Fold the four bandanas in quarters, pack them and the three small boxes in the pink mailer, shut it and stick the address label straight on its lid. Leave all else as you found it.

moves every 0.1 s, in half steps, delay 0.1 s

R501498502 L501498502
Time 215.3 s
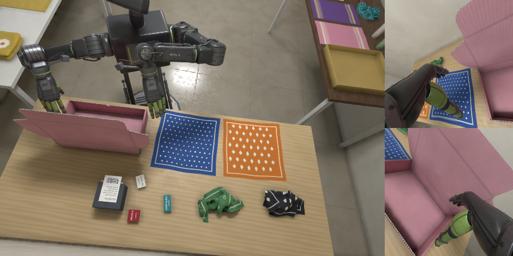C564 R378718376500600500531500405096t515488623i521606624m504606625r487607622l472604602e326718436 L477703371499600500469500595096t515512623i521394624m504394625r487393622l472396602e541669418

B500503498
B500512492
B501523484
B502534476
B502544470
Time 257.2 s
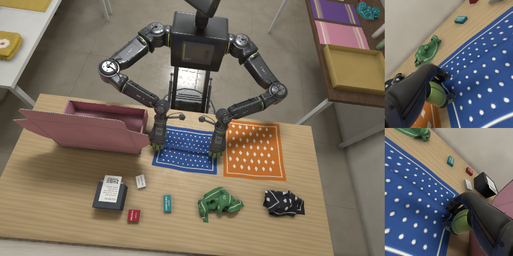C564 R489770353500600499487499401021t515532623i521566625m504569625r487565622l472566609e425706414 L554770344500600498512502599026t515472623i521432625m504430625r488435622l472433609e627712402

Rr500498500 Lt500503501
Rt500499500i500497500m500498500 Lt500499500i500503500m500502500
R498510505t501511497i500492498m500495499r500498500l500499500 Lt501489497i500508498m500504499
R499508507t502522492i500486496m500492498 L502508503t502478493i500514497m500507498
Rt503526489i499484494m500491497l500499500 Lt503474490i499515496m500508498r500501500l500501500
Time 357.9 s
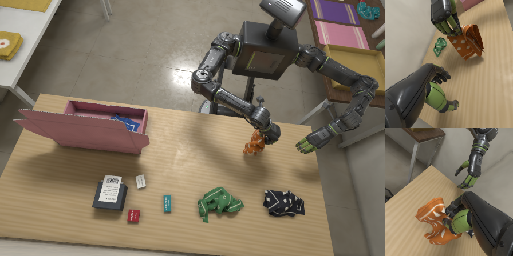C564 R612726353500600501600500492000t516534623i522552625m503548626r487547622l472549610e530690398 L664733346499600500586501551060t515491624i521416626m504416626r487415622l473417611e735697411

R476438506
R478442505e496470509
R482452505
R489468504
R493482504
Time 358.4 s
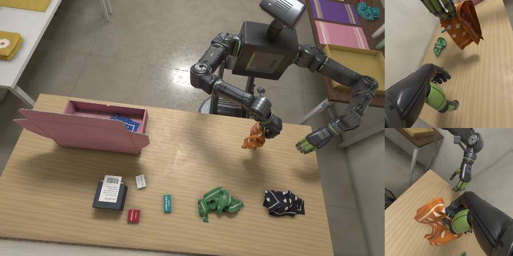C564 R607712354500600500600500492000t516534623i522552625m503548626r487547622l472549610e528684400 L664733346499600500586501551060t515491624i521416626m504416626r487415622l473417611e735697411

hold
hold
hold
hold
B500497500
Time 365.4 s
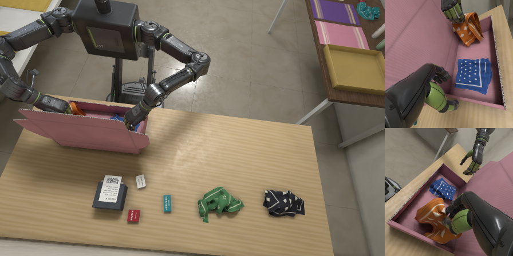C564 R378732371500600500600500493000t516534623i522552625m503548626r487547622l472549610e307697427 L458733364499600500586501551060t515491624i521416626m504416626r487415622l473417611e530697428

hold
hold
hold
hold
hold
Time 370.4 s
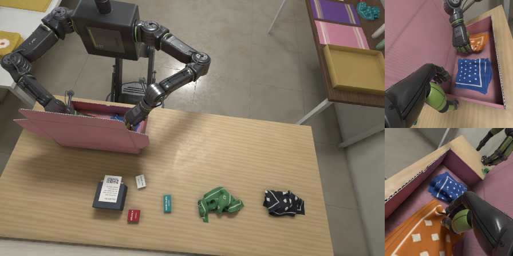C564 R402763369500600500600500492000t516534623i522552625m503548626r487547622l472549610e321710418 L458733364499600500586501551060t515491624i521416626m504416626r487415622l473417611e530697428

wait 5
R498498501
hold
R498498501
hold
R501498502
R504500500
R511504496
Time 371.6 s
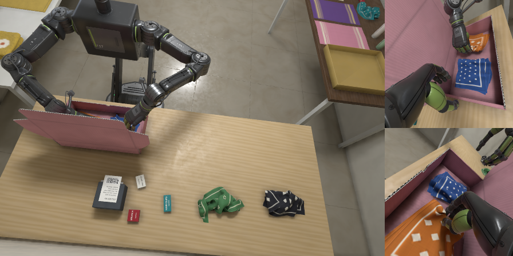C564 R402763369500600500600500492000t516534623i522552625m503548626r487547622l472549610e321710417 L458733364499600500586501551060t515491624i521416626m504416626r487415622l473417611e530697428

R518508495
R516508496
R511506496
R506502499
hold
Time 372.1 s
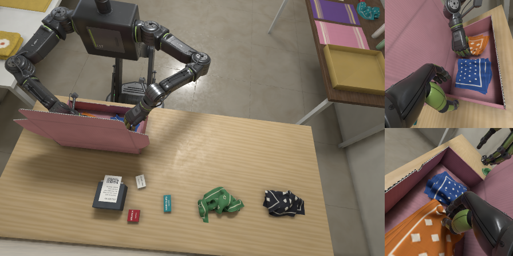C564 R406766367500600500600500492000t516534623i522552625m503548626r487547622l472549610e325711416 L458733364499600500586501551060t515491624i521416626m504416626r487415622l473417611e530697428

hold
R499498503
R501498502t501515495i499493497m501496497r500504501l499504500
R503496501t499501499i499507500m500511500r499514502l498512501
R503494501t499487501i499516501m500523500r499522501l498524501
R504494503t499481502i500520501m501526500r500522500l500522500
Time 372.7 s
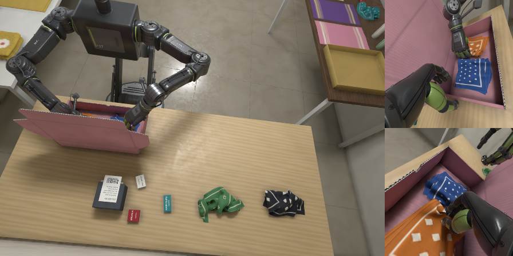C564 R407765367500600500600500492009t516534623i521558625m503558626r486559623l470561611e326711415 L458733364499600500586501551060t515491624i521416626m504416626r487415622l473417611e530697428

R504494503t499482502i500517500m501518500r501514499l502517499
Rt500491500i500511499m501509499r501508499
R501494502r501506499l501505499
R504494503m500501500r500504499
R505494502
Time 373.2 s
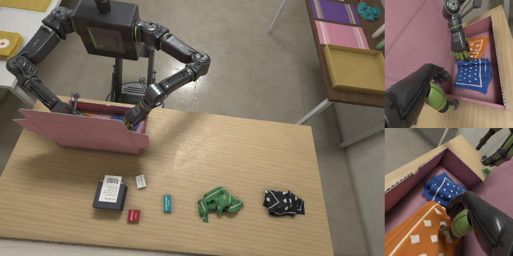C564 R408764367500600500600500492045t515517624i521577625m504577625r488577622l472579609e327711415 L458733364499600500586501551060t515491624i521416626m504416626r487415622l473417611e530697428

R503494501
R501496502
hold
hold
hold
R501482502
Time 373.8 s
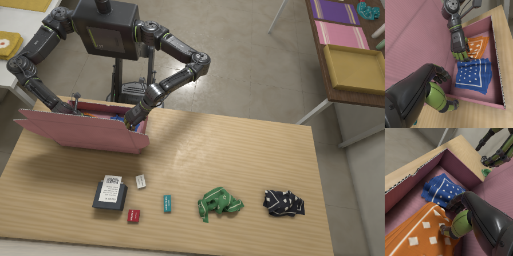C564 R409764367500600500600500492045t515516624i521577625m504577626r487577621l472579609e327711415 L458733364499600500586501551060t515491624i521416626m504416626r487415622l473417611e530697428

R505464502
R505446502499502498500
R500436504499508498500e495462498
R489430509500516500500
R479430516500522500500
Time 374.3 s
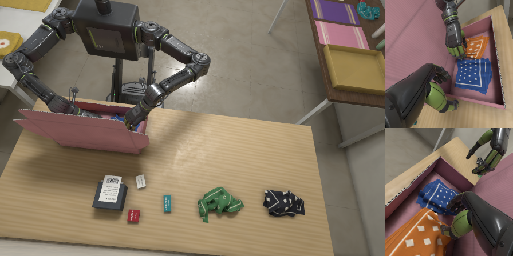C564 R409750368500600500599500486045t515516624i521577625m504577626r487577621l472579609e325703415 L458733364499600500586501551060t515491624i521416626m504416626r487415622l473417611e529698428

R471430518499524498500
R468438520500524500500
R468448520500526500500
R470456519500528500500e463460528
R470460519500530500500
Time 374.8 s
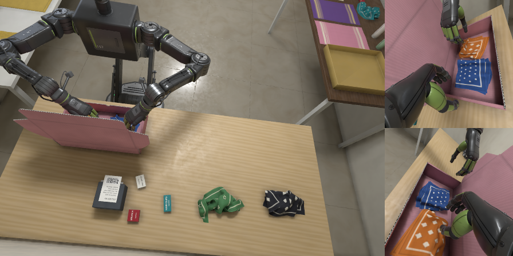C564 R401735373500600500592500462045t515516624i521577625m504577626r487577621l472579609e315692422 L458733364499600500586501551060t515491624i521416626m504416626r487415622l473417611e529698428

R468462520499532498500
R466466521500532500500
R465466519500532500500
R465470519500530500500
R463474520500530500500
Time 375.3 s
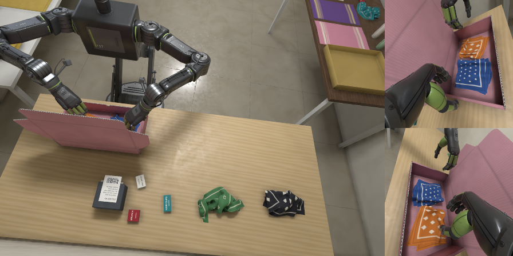C564 R393727377500600499578500438045t515516624i521577625m504577626r487577621l472579609e308685428 L458733364499600500586501551060t515491624i521416626m504416626r487415622l473417611e530698428

R462478521500532500500
R463484520500530500500
R470490517500524500500
R478494514500516500500
R489496509500508500500e494490510
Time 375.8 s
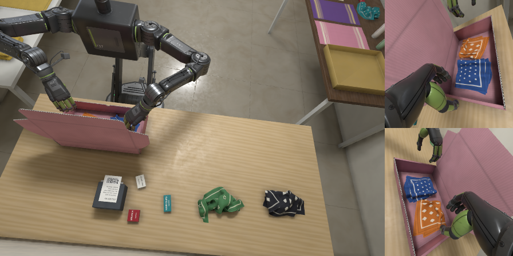C564 R383723382500600499559499419045t515516624i521577625m504577626r487577621l472579609e300681437 L458733364499600500586501551060t515491624i521416626m504416626r487415622l473417611e529698428

hold
hold
hold
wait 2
B500502500
B500509500
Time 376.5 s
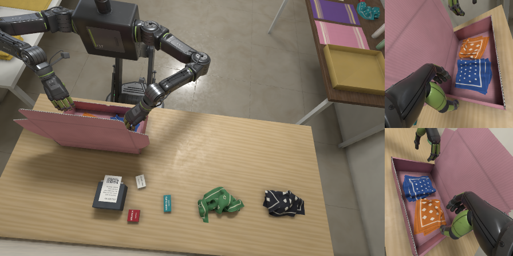C564 R383723382500600499558500419045t515516624i521577625m504577626r487577621l472579609e301680437 L458733364499600500586501551060t515491624i521416626m504416626r487415622l473417611e530697428

B500519501
R507498501500500500500 B500529501
B501538501
B501546501
B500552502
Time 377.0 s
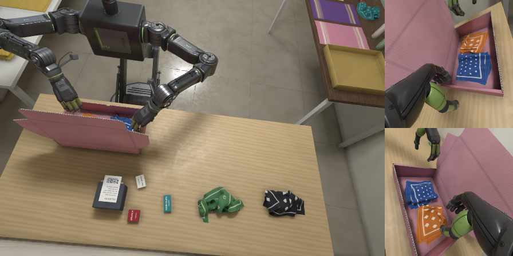C564 R398723381500600499558499419045t515516624i521577625m504577626r487577621l472579609e318680435 L473733362500600500586501551060t515491624i521416626m504416626r487415622l473417611e547698427

B500556502
B500559502
B501561502
B501561502
B501559502
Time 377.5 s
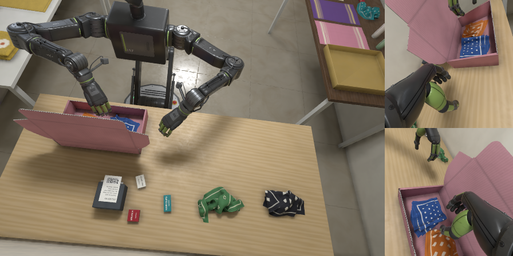C564 R430723377500600499559499419045t515516624i521577625m504577626r487577621l472579609e351680431 L506733360499600500586501551060t515491624i521416626m504416626r487415622l473417611e580697425

B500554502
B500549501
B500541501
B500533501
R494498501 B501524501
